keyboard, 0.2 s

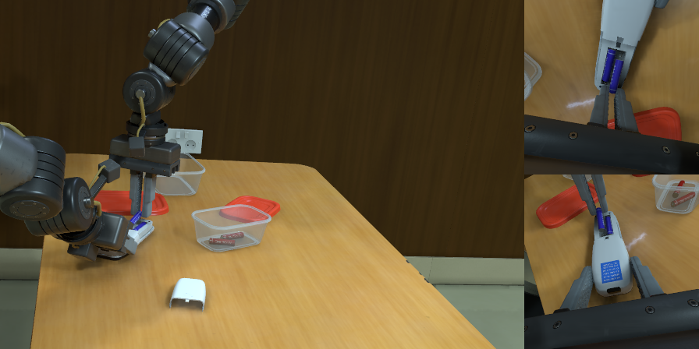R -186 456 1095, 22 55 81, 97 0 -26, 53. L -160 436 1214, 0 100 0, -97 0 26, 10. Camera 474, 3 28 96, 99 -11 0

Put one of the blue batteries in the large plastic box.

R> x10 L> d1 r16 w18 k1 x3
